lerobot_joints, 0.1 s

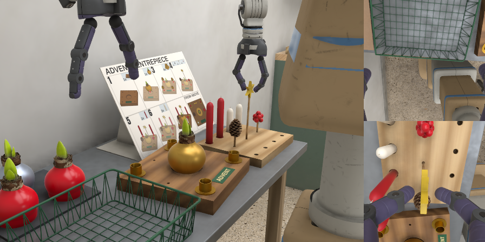R joints 111 67 -126 102 -72 4 -48, 334 -469 198, -1 0 -100, -99 14 1, 24, tips 0 -20 146, 0 20 146. L joints 125 19 -114 106 -69 28 -95, 372 171 337, 0 0 -100, 0 -100 0, 126, tips 0 75 146, 0 -74 147. Torso joints 619. Base. Camera -11 650 464, 44 -84 -31, -89 -46 0
{"right_j1.pos": 111.2, "right_j2.pos": 66.9, "right_j3.pos": -126.3, "right_j4.pos": 102.3, "right_j5.pos": -72.0, "right_j6.pos": 4.3, "right_j7.pos": -48.4, "right_grip.pos": 19, "right_thumb_x.pos": 0.0, "right_thumb_y.pos": -20.1, "right_thumb_z.pos": 145.9, "right_index_x.pos": 0.0, "right_index_y.pos": 20.4, "right_index_z.pos": 146.4, "left_j1.pos": 124.9, "left_j2.pos": 18.8, "left_j3.pos": -114.4, "left_j4.pos": 105.9, "left_j5.pos": -69.2, "left_j6.pos": 28.0, "left_j7.pos": -94.8, "left_grip.pos": 100, "left_thumb_x.pos": 0.0, "left_thumb_y.pos": 74.6, "left_thumb_z.pos": 146.0, "left_index_x.pos": 0.0, "left_index_y.pos": -74.0, "left_index_z.pos": 146.6, "t1.pos": 619.0, "forward.pos": 0.0, "left.pos": 0.0, "turn_left.pos": 0.0}

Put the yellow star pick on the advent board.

{"right_j1.pos": 110.9, "right_j2.pos": 67.1, "right_j3.pos": -126.3, "right_j4.pos": 102.3, "right_j5.pos": -71.6, "right_j6.pos": 4.0, "right_j7.pos": -48.6, "right_grip.pos": 12, "right_thumb_x.pos": 0.0, "right_thumb_y.pos": -15.1, "right_thumb_z.pos": 145.9, "right_index_x.pos": 0.0, "right_index_y.pos": 15.4, "right_index_z.pos": 146.4, "left_j1.pos": 124.9, "left_j2.pos": 18.8, "left_j3.pos": -114.3, "left_j4.pos": 105.9, "left_j5.pos": -69.2, "left_j6.pos": 28.0, "left_j7.pos": -94.8, "left_grip.pos": 100, "left_thumb_x.pos": 0.0, "left_thumb_y.pos": 74.6, "left_thumb_z.pos": 146.0, "left_index_x.pos": 0.0, "left_index_y.pos": -74.0, "left_index_z.pos": 146.6, "t1.pos": 619.0, "forward.pos": -0.2, "left.pos": 0.1, "turn_left.pos": 0.0}
